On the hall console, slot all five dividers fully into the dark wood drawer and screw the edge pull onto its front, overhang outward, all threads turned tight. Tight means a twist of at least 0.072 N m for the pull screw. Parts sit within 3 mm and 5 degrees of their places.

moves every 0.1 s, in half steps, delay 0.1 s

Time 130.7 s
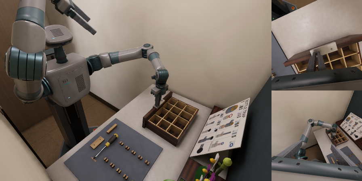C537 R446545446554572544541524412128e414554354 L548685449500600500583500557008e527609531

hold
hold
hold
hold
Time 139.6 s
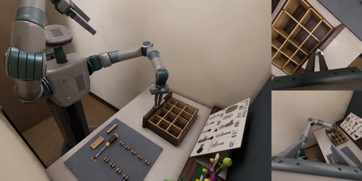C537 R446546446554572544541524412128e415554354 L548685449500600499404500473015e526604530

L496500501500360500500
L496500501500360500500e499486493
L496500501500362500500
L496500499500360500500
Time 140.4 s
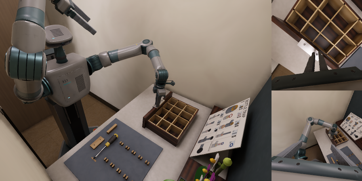C537 R446545446554572544541524412128e415554354 L548685449500600500526500403015e525599529

L499500499500362500500e497484489
L497500500500370500500
L497500500500390500485
L499500499500454500500
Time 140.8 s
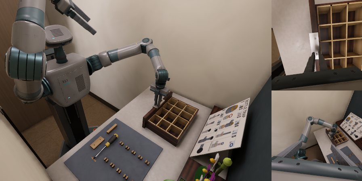C537 R446546446554572544541524412128e414554354 L547685449500600500585500448015e524597528

L497500500500524500500
L497500500500584500500
L497500500500618500500e504512499
L497500500500634500500
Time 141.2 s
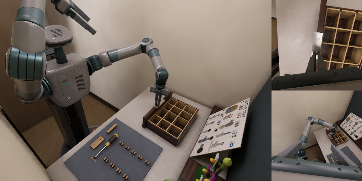C537 R446545446554572544541524412128e414554355 L548685449500600500588500453008e524597528

L497500500500640500500
L497500500500642500500
L497500500500642500500e504518501
L497500500500642500500
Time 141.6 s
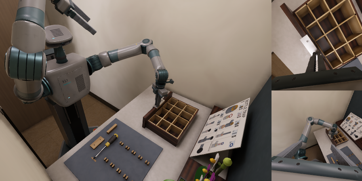C537 R446545446554572544541524412128e414554354 L548685449500600500534500406008e525599529

L497500500500642500500
L497500500500642500500e504516499
L497500500500642500500
L497500500500644500500
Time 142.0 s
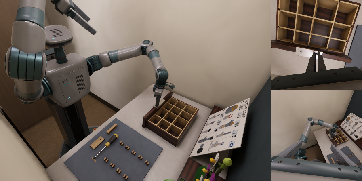C537 R446545446554572544541524412128e414554354 L548685449500600500458500409008e525601530

L497500500500644500500e504514496
L497500500500642500500
L497500500500642500500
L497500500500642500500e503512497
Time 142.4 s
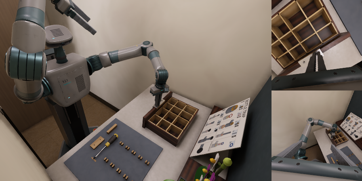C537 R446545446554572544541524412128e415554354 L548685449500600500406500465008e526603530

L497500500500642500500
L497500500500642500500
L497500500500642500500
L497500500500644500500e503510497
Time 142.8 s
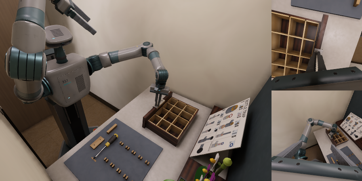C537 R446546446554572544541524412128e414554354 L548685449500600500409500541008e526605530

L497500500500644500500
L496500499500644500500
L496500499500642500500
L496500499500642500500e503512497
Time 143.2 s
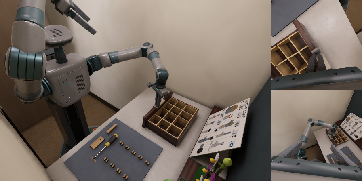C537 R446545446554572544541524412128e414554354 L548685449500600500464500593008e526607531

L497500500500642500500
L497500500500644500500
L497500500500642500500e501506499
L497500500500632500500
